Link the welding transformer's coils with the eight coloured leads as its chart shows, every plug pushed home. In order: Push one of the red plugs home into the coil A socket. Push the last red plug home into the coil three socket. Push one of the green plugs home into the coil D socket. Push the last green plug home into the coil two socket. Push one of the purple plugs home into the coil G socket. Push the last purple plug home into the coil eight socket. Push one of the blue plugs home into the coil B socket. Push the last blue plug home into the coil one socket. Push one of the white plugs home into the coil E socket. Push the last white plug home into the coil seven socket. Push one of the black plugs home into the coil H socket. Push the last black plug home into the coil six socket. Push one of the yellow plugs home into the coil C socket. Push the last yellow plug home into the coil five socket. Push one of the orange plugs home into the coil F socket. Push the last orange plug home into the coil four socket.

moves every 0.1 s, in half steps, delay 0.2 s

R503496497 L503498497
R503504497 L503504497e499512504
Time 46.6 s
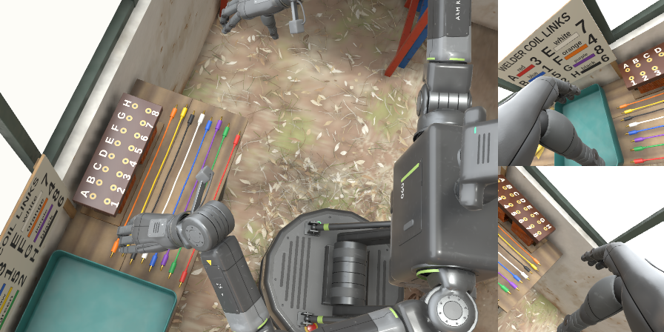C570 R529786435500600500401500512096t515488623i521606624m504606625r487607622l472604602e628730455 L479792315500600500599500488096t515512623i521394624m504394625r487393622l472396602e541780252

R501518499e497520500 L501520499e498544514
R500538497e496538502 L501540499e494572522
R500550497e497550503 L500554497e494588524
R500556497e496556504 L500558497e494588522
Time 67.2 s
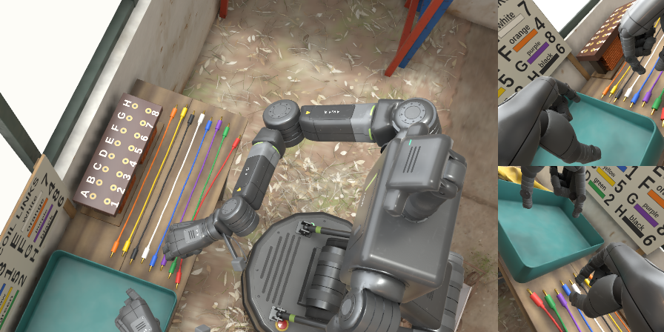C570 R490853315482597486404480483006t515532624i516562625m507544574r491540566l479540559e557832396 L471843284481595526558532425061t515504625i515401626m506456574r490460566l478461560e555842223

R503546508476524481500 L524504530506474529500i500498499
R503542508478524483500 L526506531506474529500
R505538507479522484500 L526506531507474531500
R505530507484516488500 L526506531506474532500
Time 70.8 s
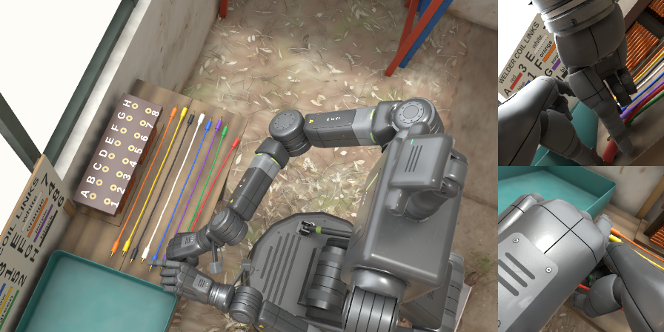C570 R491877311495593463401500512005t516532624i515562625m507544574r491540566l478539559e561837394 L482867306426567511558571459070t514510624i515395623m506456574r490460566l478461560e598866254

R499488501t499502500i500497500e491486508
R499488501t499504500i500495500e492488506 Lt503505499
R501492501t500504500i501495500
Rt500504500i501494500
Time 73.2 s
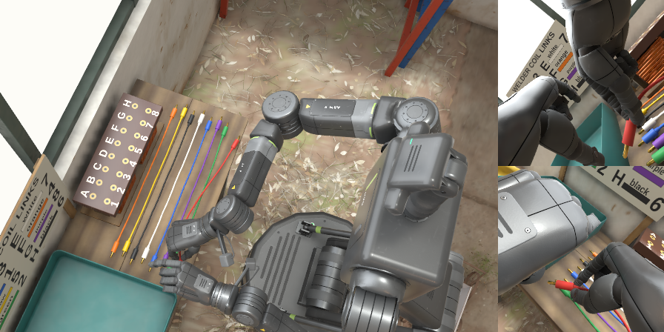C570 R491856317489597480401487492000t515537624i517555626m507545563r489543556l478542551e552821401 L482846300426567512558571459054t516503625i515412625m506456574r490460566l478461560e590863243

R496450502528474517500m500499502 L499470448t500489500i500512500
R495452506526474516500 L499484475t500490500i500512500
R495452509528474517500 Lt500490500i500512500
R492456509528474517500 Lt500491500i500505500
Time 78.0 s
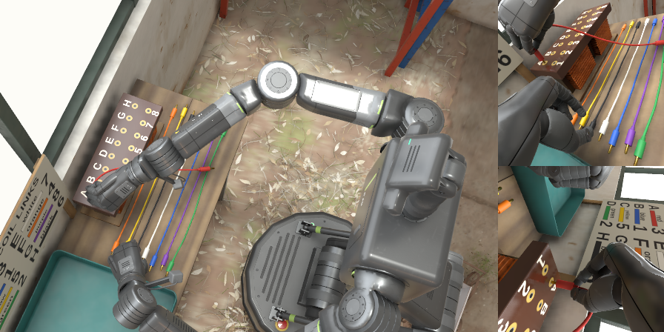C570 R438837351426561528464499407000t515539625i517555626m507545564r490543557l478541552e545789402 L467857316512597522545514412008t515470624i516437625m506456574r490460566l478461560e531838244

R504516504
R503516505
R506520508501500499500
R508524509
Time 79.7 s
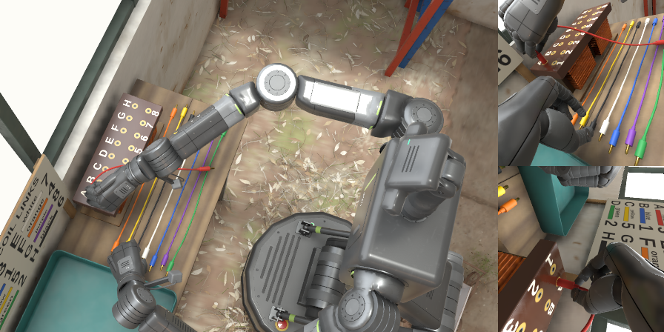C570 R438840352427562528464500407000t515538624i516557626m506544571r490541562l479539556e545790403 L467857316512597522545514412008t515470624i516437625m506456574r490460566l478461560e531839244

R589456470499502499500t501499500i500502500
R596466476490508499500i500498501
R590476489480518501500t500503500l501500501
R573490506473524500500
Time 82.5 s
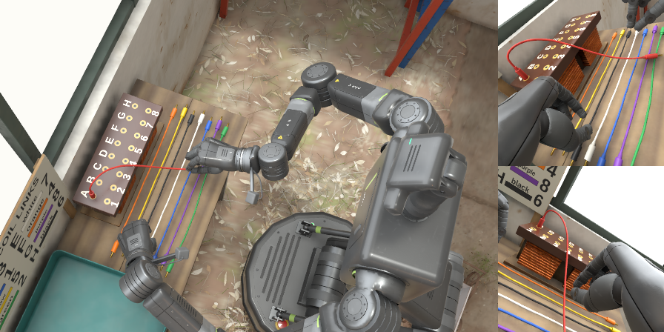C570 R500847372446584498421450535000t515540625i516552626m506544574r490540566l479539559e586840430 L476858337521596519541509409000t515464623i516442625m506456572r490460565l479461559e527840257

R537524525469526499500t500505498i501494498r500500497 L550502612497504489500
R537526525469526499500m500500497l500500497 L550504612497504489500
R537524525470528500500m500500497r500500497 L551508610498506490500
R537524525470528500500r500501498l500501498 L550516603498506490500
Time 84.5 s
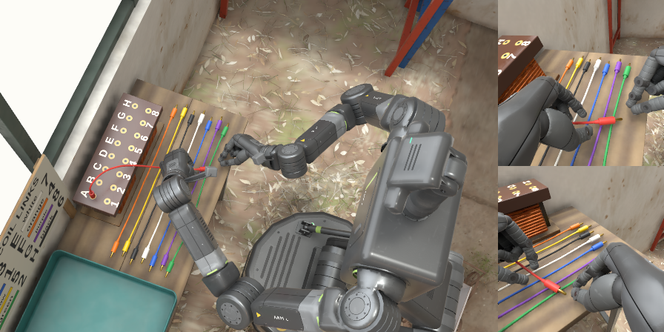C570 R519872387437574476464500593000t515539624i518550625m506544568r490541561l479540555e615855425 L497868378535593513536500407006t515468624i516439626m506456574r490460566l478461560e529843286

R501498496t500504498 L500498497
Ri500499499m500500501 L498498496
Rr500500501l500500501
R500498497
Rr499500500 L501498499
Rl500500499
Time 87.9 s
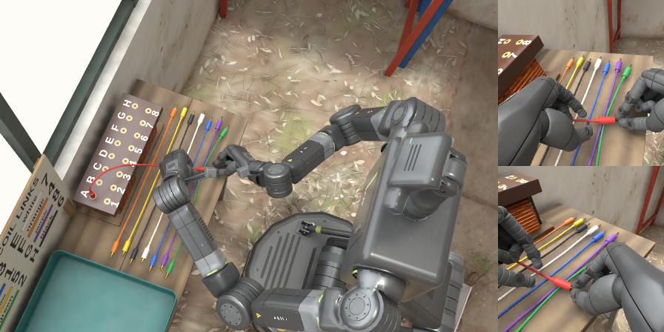C570 R513877383434574489484500599000t515537623i518549625m506544568r490541561l479540555e608861411 L497868378535593513535500406006t515468624i516439626m506456574r490460566l478461560e529843286

L521510516497530506500
L521512516497532506500
Ri500503500 L516514512497524503500
Ri500503500 L507518507499516501500
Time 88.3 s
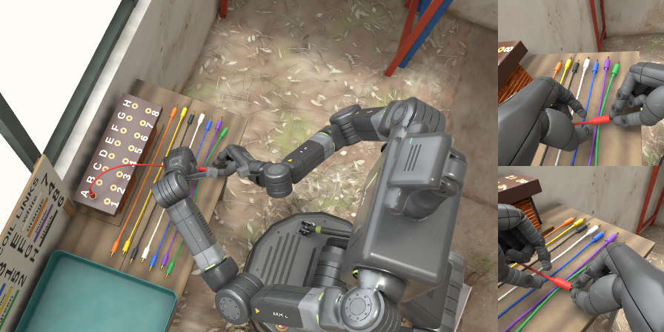C570 R513877383434574489484500599000t515537623i518549625m506544568r490541561l479540555e608861411 L500871380534594505518499402006t515468624i516439626m506456574r490460566l478461560e528841291

Ri500502500 L503520503
Rt500507498i501499499m500500499r500501499l500500499 L500516500
Rt500506498i501500499 L501508499
Rt500507498i500500499m500500497r500501498l500500498
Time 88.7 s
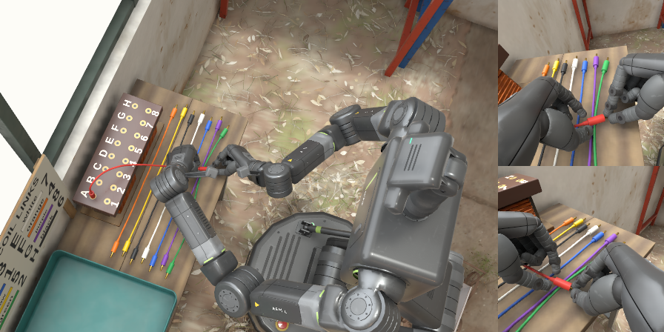C570 R513877383434574489484500599000t515537623i519548625m506544568r490541561l479540555e608861411 L501874381534594502511498401006t515468624i516439626m506456574r490460566l478461560e528840293

Rt499503499i499504500m500500499 Lt500499500i500501500
Ri499504500l501500500 Lt500495500i500505500
Ri500504500m500500502r500500501
Ri500503500 Lt500495500i500505500
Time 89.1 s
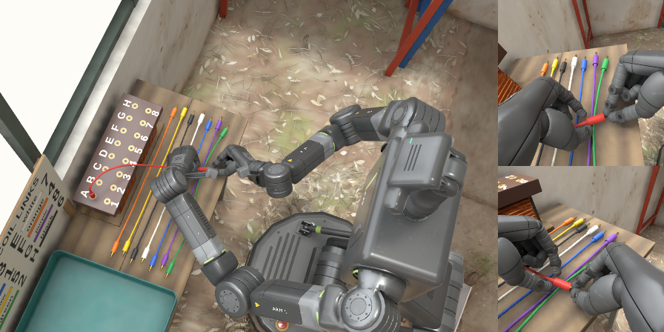C570 R513877383434574489484500599000t515537623i519549625m506544566r490542559l478540553e608861411 L501875381534594502511499401004t515466624i516440626m506456574r490460566l478461560e528841293

Ri500503500r500499501l500500501 Lt500499500i500502500
Ri500503500 Lt500496498i501505498m500500499r500500499l501500499
Ri500503500 Lt500495498i501506498m500500497r500500497l501500497
Ri500503500 Lt501493498i501506498
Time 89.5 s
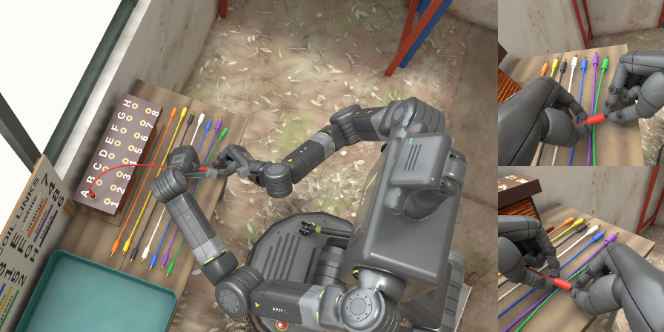C570 R513877383434574489484500599000t515538623i519549625m506544568r490541560l479540554e608861411 L501875381534594502511499401000t515464625i516443626m506456574r490460566l479461559e528841293

Ri500503500 L501500499t500495499m500500497r500500497l500500497
Rt499505498i500500499 Lm500500497r500500497l500499498
Rt500507497i501499498m500500498r500501498l500500499 Lm500500497r500499498
Rt500504499i500502500l500501498 Lm500500497r500499498l500499499
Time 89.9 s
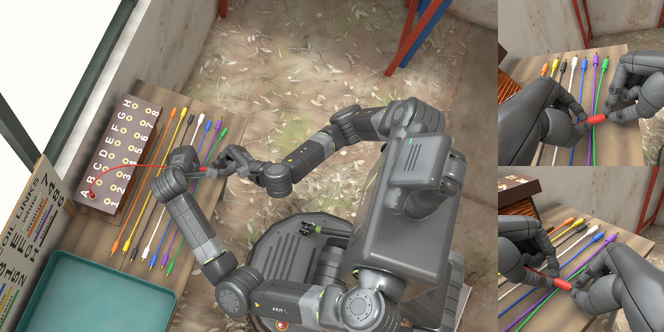C570 R513877383434574489484500599000t515538623i519548625m506544568r490541560l478540555e608861411 L501875381534594502511499401000t515462624i516445625m506456570r490460562l479461556e528841293

R503496500t500505499i500500499l500500499 Ll500499499
R510478501t500500501i499502500m500500502r500500502l501500501e498496509 Lr500499499
R519460503t500493501i498509501m500500506r500499505l500500502e499496513 L503494500500500503500
R531448504t500489501i498513501m500499507r500499503l501498504e504494514 L508478497500502508500
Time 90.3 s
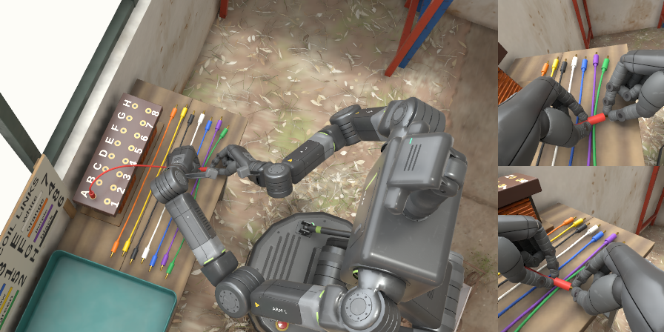C570 R514876383434575489484500599000t515540623i519551625m506544566r490542559l478541553e608861412 L501875381534594502511499401000t515462624i516445625m506456567r490459560l478459554e528841293

R539450505i497511501m500500506r500500502e509496514 L514458494501504514500
R537456504i498506500r500500502l501498503 L509440490503506521500
R524468503501498501500t500499501l500500502 L499434486503508527500t500496499i500503499m500500499r500500499l500500499
R509480502504490501500r500500502 L481430483503510532500t500500501i500500501m500500507r500501506l501502505
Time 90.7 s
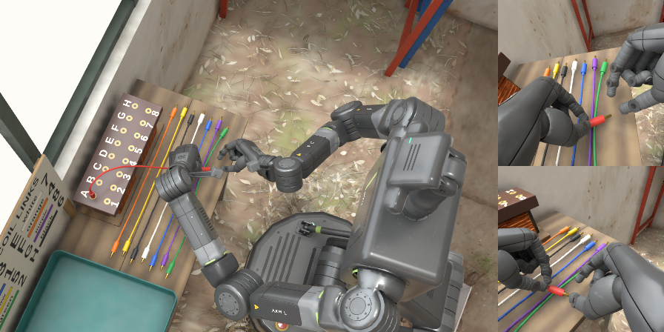C570 R520867384434574489483500599009t515529624i516564626m506544574r490541563l479539557e609860415 L502869380525597502509500400000t515460623i517447624m506456567r490459560l478459554e527841290

R496490502507480498500t500501500r500500502l500500501 L465430479503512535500t500498501i500501501
R487494499510470498500l500500501 L456430480505512537500t500497501i500502501
R483492501511466499500r500499501 L455432478504510538500t501496499i501504499l500500501
R483492501511464499500e503468554 L456436480504510538500t501491497i502510497m500500498r500500498l500499499
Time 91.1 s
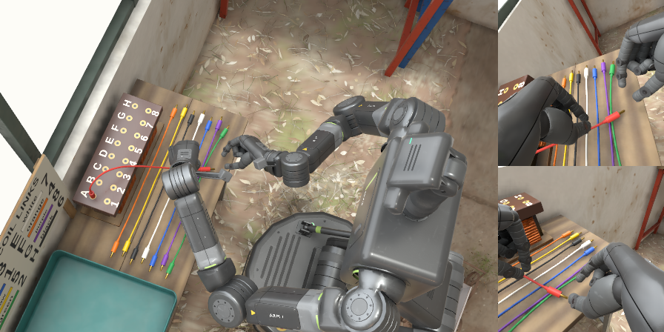C570 R520865385436575484472496596009t515530624i516564626m506544574r490541565l479539559e610858419 L495855377503600504501504400000t515459625i516447626m506456574r490460565l479461559e522836286

R489492501508474500500 L471456485503508527500t501493498i501507498m500500497r500500497l501500497
L488482492t500495498i500505498m500500497l500500497
Lm500500497r500500497
L501496499m500500497l500499498
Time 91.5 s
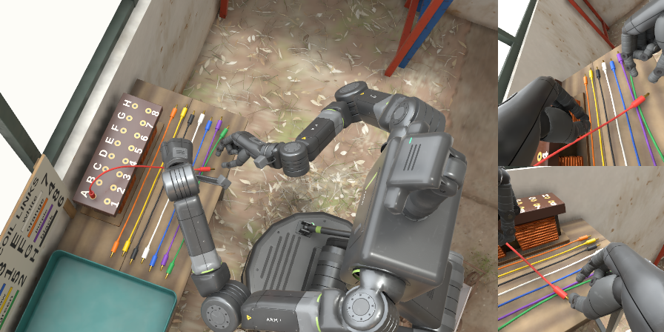C570 R518864385440577478456491589009t515530624i516564626m506544574r490540566l479539560e610854426 L489847374485599506496505400000t515459625i517448626m506456571r490460563l479461557e519832283

R501500499500502500500t500502500i500497500 L503500500i501504499l500499499
R503506497497510500500t500504500i500496500 L506512503498498490500t500499499i500501500m500500501r499500501l500500501
R503512494496518502500i500496500 L509526508499496480500t501506500i500494500m500500504r500500502l500501502
R502518491493528502500t500504500i500496500 L511540512498492469500t500509500i499491500m500500505r500501503l500501504
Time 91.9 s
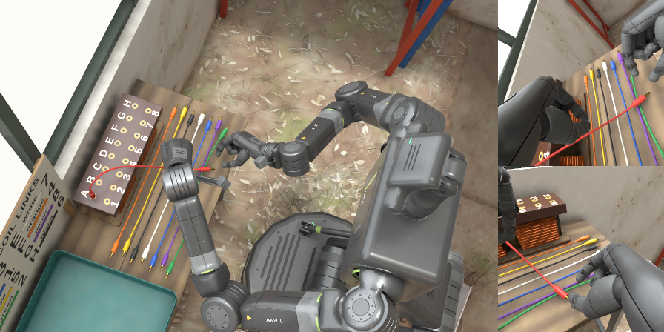C570 R518864385439577479458492590006t515532624i516562626m506544574r490540566l479539560e610854425 L489848374486599506496505400000t514459624i517447626m506456569r490460561l479460555e520832283

R504524490492534500500t500503500i500496500 L512548513498492463500t500508500i499491500m500500504r500501503l501501502
R504524490492536500500t500503500i500495500 L514552515496492459500t500505500r500500502l500500502
R504522493493532502500t500503500i501495500e490520454 L514552515498492460500r500500502
R504518493493526502500t500504500i501495500 L515550516496490462500r500499501
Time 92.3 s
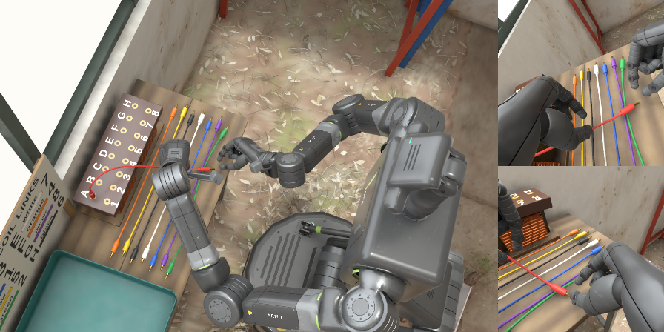C570 R518869383435575488477497597000t515536624i516557626m506544574r490540566l479539560e609860415 L492857377510599504502504400006t515468624i516439626m506456574r490460565l479462559e522834288

R503512494496518502500 L514546515498492466500
R503504497497510500500t500504500 L511536512498494472500
R501500499t500504500i500498499 L509526508499494480500
Rt500501500i500496499 L504512504
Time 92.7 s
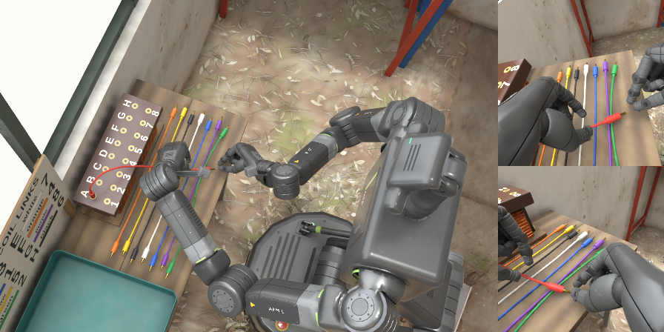C570 R518872383433574494491500600000t515539624i517553626m506544574r490540566l479539560e608862410 L495866380533594503508501400006t515468624i516438626m506456574r490460566l478461559e524835294

Rt500505498i501492497m500500498r500500499l500501499
Rt500503498i501493498m500500497r500500497l501501498 L501498499500500500500
Rm500500497l501500497
Rm500500497r500500497l500500497
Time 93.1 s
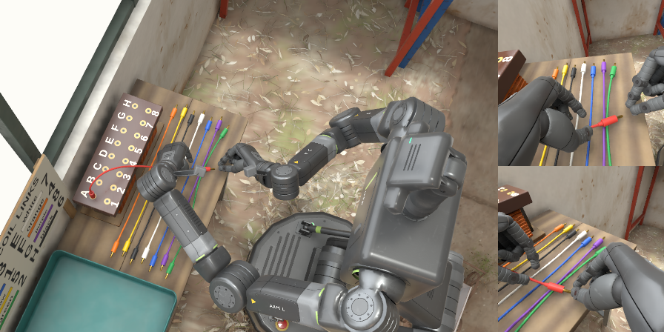C570 R518872383433574494491500600000t515540624i517551625m506544573r490540565l479539559e608862410 L496868381537593503509500400006t515468624i516438626m506456574r490460566l478461559e524836295

R491504498500496500500i501496499m500500497r500501498
R476512500500490500500r500501498
R473518500501488501500l500501499 L510504498500496500500
R480518501501490501500 L527516497500490500500
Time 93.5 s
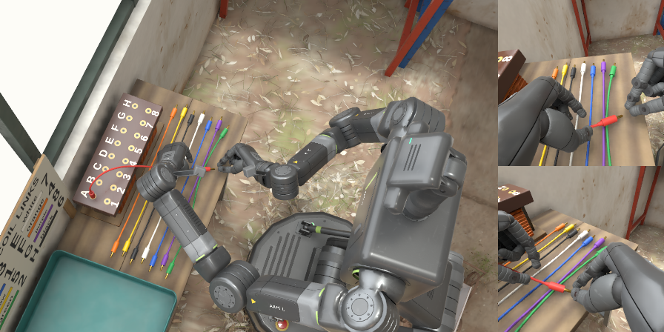C570 R516873383434575492488500599000t515539624i517550625m506544569r490541562l478540556e607862410 L496868381537593503509500400006t515468624i516438626m506456574r490460566l478461559e524835295

R491518498 L534526495500488500500
R497514497 L528526496501490501500
R501512499 L513522498
L504520498
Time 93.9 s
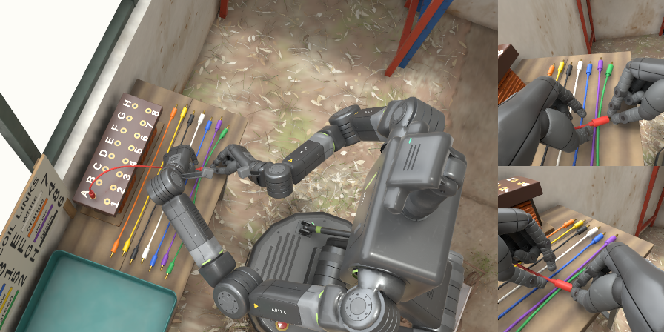C570 R513877383434574490484499599000t515539624i517550625m506544569r490541561l478540555e608861411 L500872381537593506516500401006t515468624i516438626m506456574r490460566l478461559e528841291

Ri500497499 L500514500
Rt500504499
hold
Li500501500
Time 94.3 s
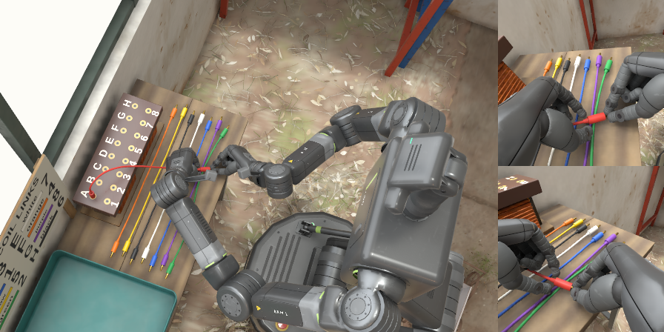C570 R513877383433574489484500599000t515539624i517550625m506544569r490541561l478540555e608861411 L501875381537593506517500401006t515468624i516438626m506456574r490460566l478461559e529842291

Rt500506498i501495498 Lt500496500i500506500
Rt501510496i502490496m500500498r499501499l501500499
Rt501512496i502490496m500500497r500501497l500501498 Lt500496500i501506500
Ri501492497 Lt500496500i501507499
Rt501513496i501492496m500500497r500501497l500501498 Lt500496500i501504499
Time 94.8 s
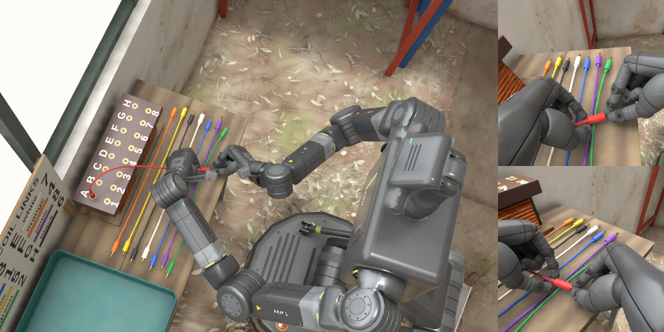C570 R513877383433574489484500599000t515539624i518548625m506544568r490542560l479540554e608861411 L501875381537593506517500401001t515465624i516443626m506456574r490460566l478461559e529842291

Ri501490496m500501498 Lt500496499i501506498m500500499
Rt500509498i500494498 Lt501491497i502511496m500500497r500500498l501499498
Rm500500501r500500501l501499501 Lt501490497i502513496r500500497
Rm500500502r500499502 Lt500494498i501509498m500500497l501500497
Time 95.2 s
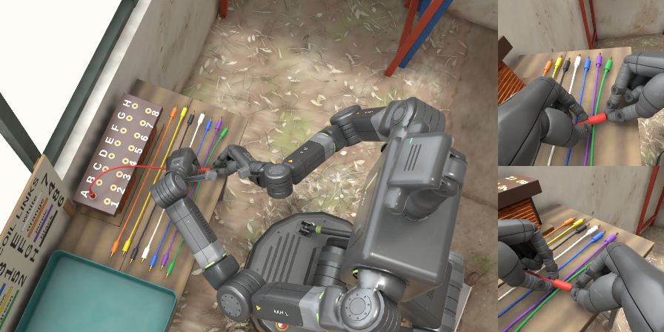C570 R513877383434574489484500599000t515539624i518548624m506544564r490543557l478542552e608861411 L501875381536593506517500401000t515464625i516445626m506456574r490460566l478461559e529842291

Rt501509497i502492497 Lt500495498i501507498m500500497r500500497l500500498
Rm500500502l500500501 Lt500494499m500500497r500500497l500500498
Ri501492497 Lt500493498i501507498m500500497l500499498
Lt500490498i501507498r500499498
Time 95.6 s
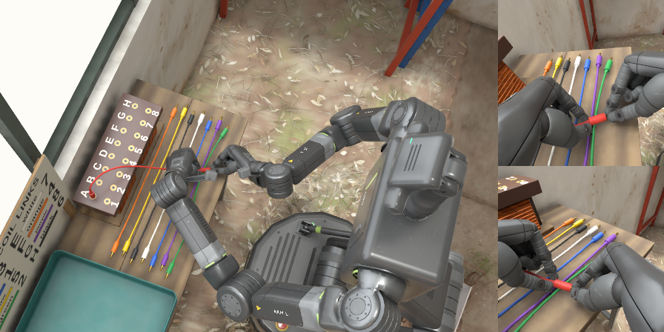C570 R513877383434574489484500599000t515539624i518549625m506545566r490542559l479541553e608861411 L501875381536593507517500401000t515465625i517448626m506456570r490460562l479461556e529842291

R501498499 Lt501488497i502508497m500500498l500499498
R508484500t500504499i500498499m500499502r500500502l500500501e498496509 Lt500490498i501508498l500500499
R518466500t500496500i499507501m500499505l500500502e499494513 L503496497t500490497
R531450504t500491500i498513500m500500506r500497504l501498504e505494515 L508478497500502506500t500491498
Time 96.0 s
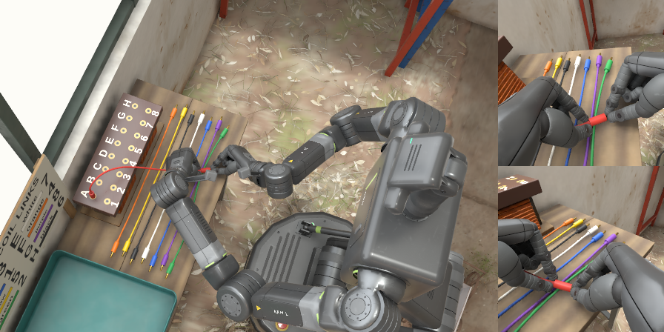C570 R513877383434574489484500599000t515539624i517550625m506544567r490542559l478541554e608861411 L501875381536593507517500401000t515464625i517447626m506456567r490459560l479459554e529842291

R539448505m500500505r500498504e509496514 L514458494501504514500
R536454505i499508500l500499503 L511440491501506523500
R527466503500498500500r500500502l500500502 L501432487502508528500
R511480502503490500500r500501502 L479428484502510534500t502488497i502509497r499499499
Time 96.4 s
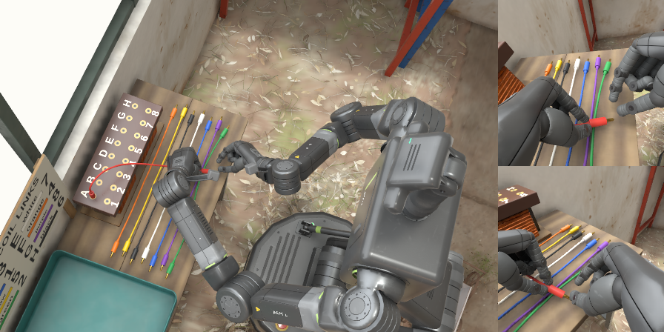C570 R519868384434574489483500599006t515532624i515561625m506544574r490539564l479539558e609860414 L502871380531595506515501401000t514465625i517449625m506456566r490459560l479460554e528842288

R499490501507480498500 L465428482504512538500t502487496i502510496m500500499r499499498l500499499
R486492501510470498500 L456428480504514538500t502486496i502512496m500499498l500499498
R483492501511466499500 L456430480504512538500t502488497i501509497
R482492502511464499500e503468554 L456434480502512540500t502488497l501500500
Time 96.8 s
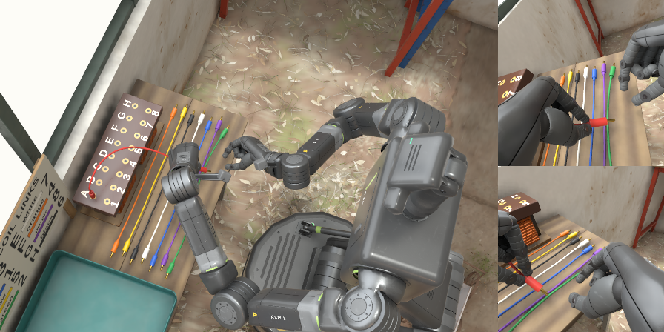C570 R521865384436575486475497597008t515530624i515563625m506544574r490540566l479539559e610858419 L497857377509599506507506400000t514465626i517450625m506456566r490458558l478459553e523837285

R482492502511462499500e502464555 L458438481502512540500i501507497m500501501r500500501
R482490502513460498500e500462554 L458446481502512540500m500501502l501501501
R483492501513460498500e501462550 L461452481502512540500l500501501
R483490501511462499500e500462545 L461458481504512538500
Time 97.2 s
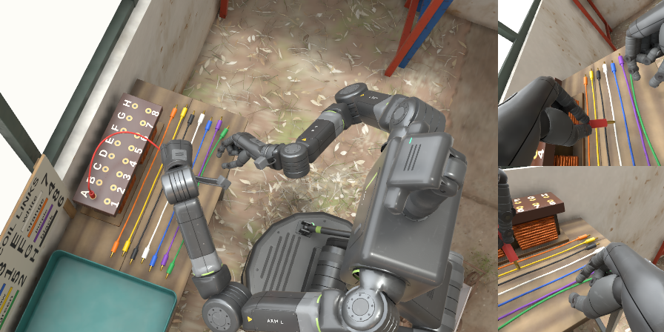C570 R517864384441577476452490587008t515530624i515563625m506544574r490540566l479539559e611852429 L487845373483598508497508400000t514465626i517451625m506456565r490458558l479459553e519831281

R480490501511462499500e498460544 L461462481505512539500
R480492501513462498500e495458541 L461466481504512541500
R480492501514460499500e494456540 L464470481504512541500t502490497i500503499
R482492500514460499500e492456539 L464474481502512540500t503489497i501504498
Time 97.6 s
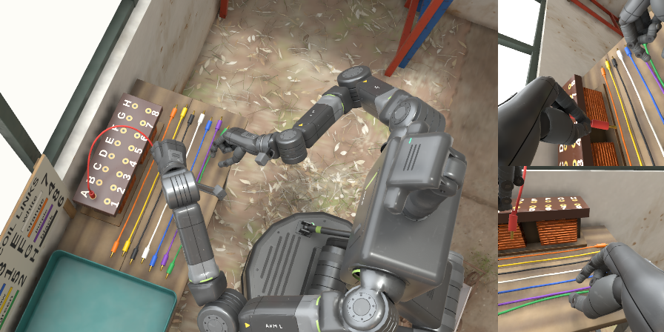C570 R513863384451581468429484568008t515530624i515563625m506544574r490540566l479539559e610844438 L477836370455589513486507401000t513463625i518455623m506456567r490458559l478460553e517829276

R482490500511462499500 L464478481502512540500t503487496i501506497m500500499r500500499l500499499
R482490500511462499500 L465478482502512540500t502495499i499497501m500500502r500501502l501500502
R482490500513462498500 L461480484504512538500t503486495i501507497m500500501r500500501l501500501
R482490500513462498500 L450486490503510532500t504485495i502509496m500499498r500499499l500500499
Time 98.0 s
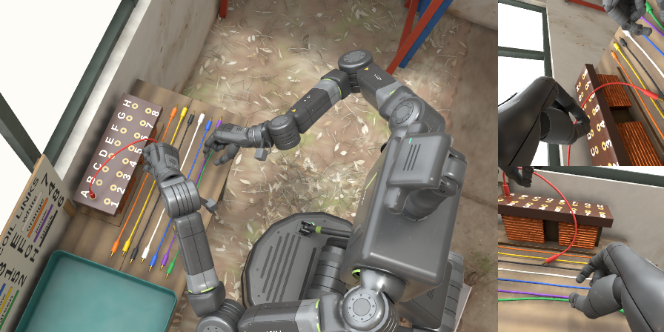C570 R510862384459584463415480548008t515530624i515563625m506544574r490540566l479539559e608836444 L470831367437575518477504403000t513462625i517453624m506456566r490458558l478459553e517828270

R482490500513462498500 L442496499501508525500t503493498i501503499m500500497r500499497l500499498
R480492501511462499500 L442508507502504515500t503495498m500500499r500500499l500500499
R480492501511462499500 L454516512i500502499m500500501r500501501l501500501
R482490500511462499500 L474522509m500500502
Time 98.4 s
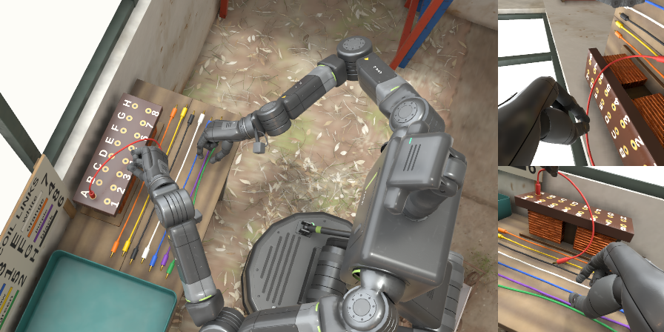C570 R506861384470588462405478522008t515530624i515563625m506544574r490540566l479539559e604827449 L459829366424561523470500404000t513460624i518450625m506456565r490458558l478459553e516827268

R483490498513462498500 L489520503m500500502r500500502l501500502
R480490498513462498500 L497514500r500500501
R480490498513462498500e459448506 Lt502495499
R480490498513462498500e458450502
